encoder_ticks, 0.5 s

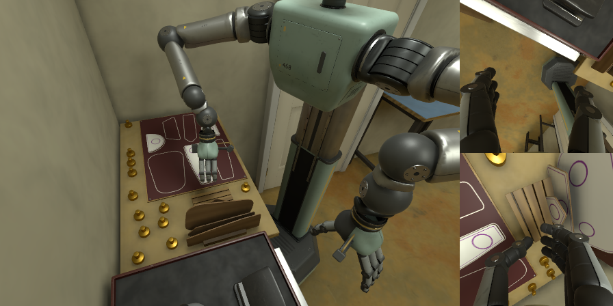R joints 75 49 -110 123 -46 -29 97, 411 -121 971, 20 28 -94, 55 76 35, 13, tips 0 -15 145, 23 15 146, 0 15 146, -23 15 146. L joints 128 75 -136 128 -78 2 -131, 379 382 1115, -1 0 -100, 0 -100 0, 126, tips 0 76 145, 23 -74 147, 0 -74 147, -23 -74 147. Torso joints 922. Base. Camera 758 417 1676, -47 -57 -67, -78 63 2
2903,2602,802,3450,1521,1715,3157,13,0,-15,145,23,15,146,0,15,146,-23,15,146,3502,2899,504,3501,1165,2074,561,126,0,76,145,23,-74,147,0,-74,147,-23,-74,147,922,0,0,2048

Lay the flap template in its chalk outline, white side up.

2876,2483,809,3320,1598,1801,2979,12,0,-15,145,23,14,147,0,14,146,-23,14,147,3503,2900,505,3503,1164,2073,562,126,0,76,145,23,-74,147,0,-74,147,-23,-74,147,922,0,0,2048
